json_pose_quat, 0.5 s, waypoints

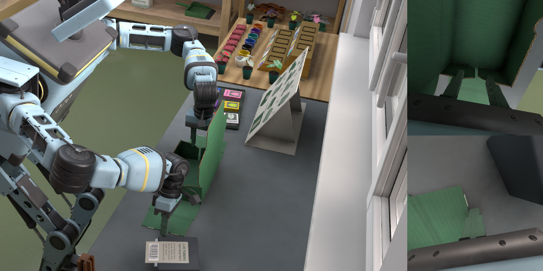R 539 -274 14, 0 -27 -96, -3 -96 27, 0. L 541 109 80, 1 0 -100, -100 5 -1, 46. Base. Camera 862 -1343 1108, -18 81 -55, 96 26 8
{"right": {"position": [0.539, -0.274, 0.014], "rotation": [0.134, 0.991, -0.013, 0.000], "gripper": 0.000}, "left": {"position": [0.541, 0.109, 0.080], "rotation": [0.006, -0.690, 0.723, -0.003], "gripper": 0.046}, "base": [0.000, 0.000, 0.000]}

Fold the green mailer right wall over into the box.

{"right": {"position": [0.543, -0.270, 0.032], "rotation": [0.054, 0.998, -0.009, 0.005]}, "left": {"position": [0.542, 0.110, 0.070], "rotation": [0.000, -0.691, 0.723, -0.001], "gripper": 0.047}, "base": [0.001, 0.001, 0.000]}
